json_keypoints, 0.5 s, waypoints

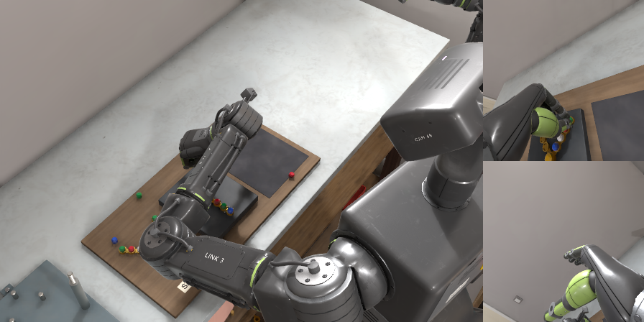R 369 -257 488, 30 95 6, 95 -30 7, 96, tips 15 -12 123, 21 106 124, 4 106 125, -13 107 122, -28 104 102. L 533 71 59, 0 0 -100, -86 -51 0, 0, tips 15 -40 124, 17 -51 126, 7 -43 74, -10 -40 66, -21 -39 59. Camera -157 536 1093, 48 -41 -78, -65 -76 0
{"right": {"points": [332.9, -371.1, 480.6, 313.4, -239.3, 484.1, 423.7, -274.3, 492.5], "thumb": [14.9, -12.0, 123.1], "index": [21.1, 105.6, 124.2], "middle": [3.9, 106.3, 125.3], "ring": [-12.6, 106.7, 121.6], "little": [-28.2, 104.3, 102.2]}, "left": {"points": [533.2, 71.7, 178.7, 524.6, 66.3, 58.7, 541.8, 76.5, 58.7], "thumb": [14.9, -39.6, 124.4], "index": [16.6, -51.1, 125.5], "middle": [6.5, -43.4, 74.0], "ring": [-9.8, -40.2, 65.6], "little": [-21.1, -39.1, 59.3]}}

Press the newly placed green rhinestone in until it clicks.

{"right": {"points": [332.0, -370.7, 481.1, 312.6, -238.9, 484.4, 422.9, -273.9, 492.9]}, "left": {"points": [531.7, 71.1, 165.9, 522.7, 66.3, 45.9, 540.0, 76.7, 45.9], "thumb": [15.9, -47.5, 122.2], "index": [18.8, -42.5, 122.2], "middle": [6.5, -43.5, 68.6], "ring": [-9.8, -40.2, 60.3], "little": [-20.2, -40.1, 54.5]}}
